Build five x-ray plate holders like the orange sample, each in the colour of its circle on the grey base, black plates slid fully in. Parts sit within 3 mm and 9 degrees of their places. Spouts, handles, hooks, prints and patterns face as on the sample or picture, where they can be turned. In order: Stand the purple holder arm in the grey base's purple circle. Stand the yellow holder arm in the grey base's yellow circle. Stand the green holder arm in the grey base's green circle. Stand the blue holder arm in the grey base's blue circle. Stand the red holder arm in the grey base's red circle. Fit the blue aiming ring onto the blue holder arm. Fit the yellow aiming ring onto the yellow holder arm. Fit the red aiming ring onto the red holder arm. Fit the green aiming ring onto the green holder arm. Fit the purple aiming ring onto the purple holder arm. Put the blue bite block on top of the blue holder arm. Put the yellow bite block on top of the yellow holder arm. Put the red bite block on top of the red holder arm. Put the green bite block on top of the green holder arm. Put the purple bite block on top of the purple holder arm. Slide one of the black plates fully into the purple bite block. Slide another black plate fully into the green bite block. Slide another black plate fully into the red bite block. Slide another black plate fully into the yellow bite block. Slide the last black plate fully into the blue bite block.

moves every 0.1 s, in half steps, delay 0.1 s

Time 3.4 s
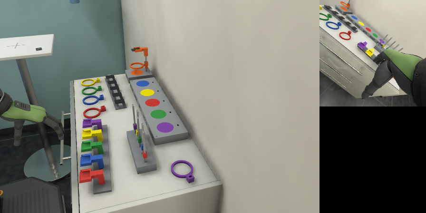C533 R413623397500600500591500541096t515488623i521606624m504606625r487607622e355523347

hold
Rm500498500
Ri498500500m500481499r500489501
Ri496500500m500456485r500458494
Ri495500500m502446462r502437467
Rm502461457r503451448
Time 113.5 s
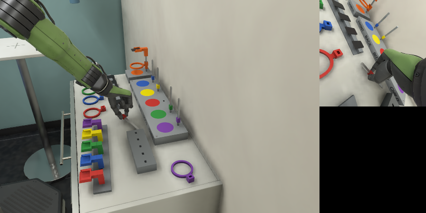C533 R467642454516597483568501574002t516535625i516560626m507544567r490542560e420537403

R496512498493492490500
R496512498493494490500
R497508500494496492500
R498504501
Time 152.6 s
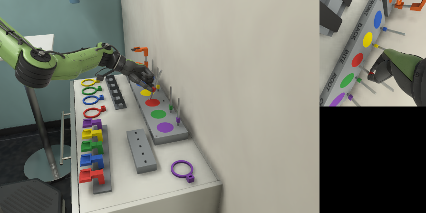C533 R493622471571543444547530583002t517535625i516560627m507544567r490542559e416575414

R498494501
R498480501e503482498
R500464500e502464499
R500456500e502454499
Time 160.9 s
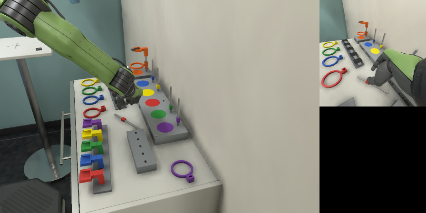C533 R469628452464590526556499583013t515527624i515567625m506544574r490540566e423537407

R507454493514512524500
R505462494512510521500
R504470495510506515500
R500484497506504508500
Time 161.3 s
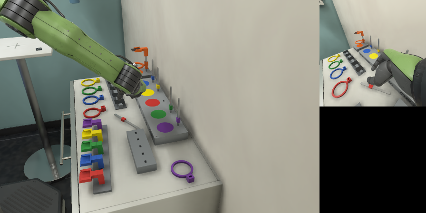C533 R470618451452580537562501579013t515527624i515567625m506544574r490540566e423537407

hold
hold
hold
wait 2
R500508500e500506500
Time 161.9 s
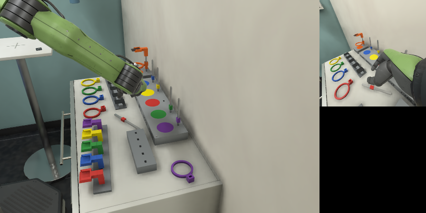C533 R470617450451578539563501578013t515527624i515567625m506544574r490540566e423538407

R500522500e500522500
R500538500e500536500
R500550500e499546498
R501558502e498548497
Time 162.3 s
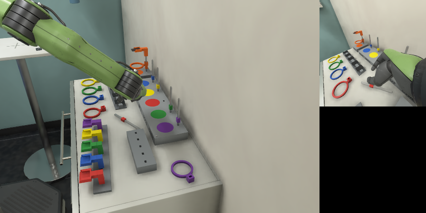C533 R469625450451578539563501578013t515527624i515567625m506544574r490540566e423545407

R503552500e499546498
R503546500e500544500
R503546500e500544500
R503544500e500542500
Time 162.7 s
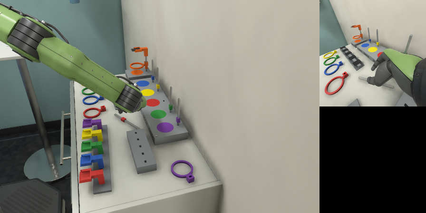C533 R469635450452578539563501577013t515527624i515567625m506544574r490540566e423556407

R503534500e502540503
R503518500e502526503
R500506500
hold
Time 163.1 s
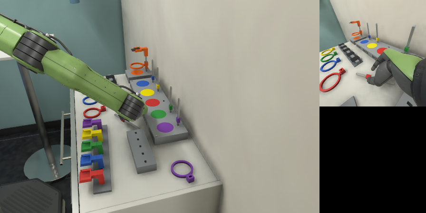C533 R470640450451578539563501578013t515527624i515567625m506544574r490540566e423561407

hold
hold
hold
hold
